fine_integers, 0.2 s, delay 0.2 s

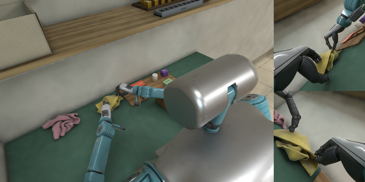R 744 -20 45, 58 34 -74, 64 37 67, 0, tips 15 39 125, 26 48 125, 5 51 126. L 651 101 39, 62 -25 -74, -69 28 -67, 53, tips 15 -13 124, 21 -81 125, 4 -81 125. Base. Camera -37 298 794, 64 -38 -66, -55 -83 -6
74403,-1991,4519,13162,22888,8761,0,1522,3915,12537,2565,4834,12512,484,5095,12586,65107,10131,3888,-14595,21607,-8313,5334,1512,-1270,12405,2135,-8096,12528,397,-8112,12505,0,0,0

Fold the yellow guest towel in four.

73493,-2545,6144,13160,22897,8767,0,1687,6279,11600,1977,3552,11918,488,4368,12242,65130,10141,3878,-14600,21608,-8316,5371,1522,-1245,12405,2129,-8062,12530,401,-8042,12507,0,-6,0
